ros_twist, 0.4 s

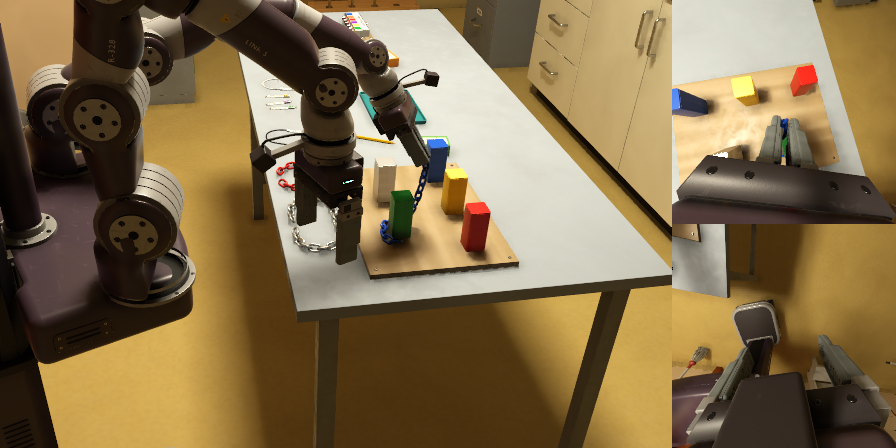R 277 -308 1108, 0 0 -100, 0 -100 0, 94. L 678 -9 977, 38 -36 -85, -69 -73 0, 12. Base. Camera -185 -1045 1706, 45 70 -56, 85 -53 3

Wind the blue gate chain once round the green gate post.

right_twist: {linear: {x: 0.000, y: -0.002, z: 0.000}, angular: {x: 0.00, y: 0.00, z: 0.00}}
right_gripper: {position: 0.094}
left_twist: {linear: {x: -0.093, y: -0.113, z: -0.100}, angular: {x: 0.06, y: 0.05, z: 0.03}}
left_gripper: {position: 0.000}
cmd_vel: {linear: {x: 0.000, y: 0.000}, angular: {z: 0.000}}
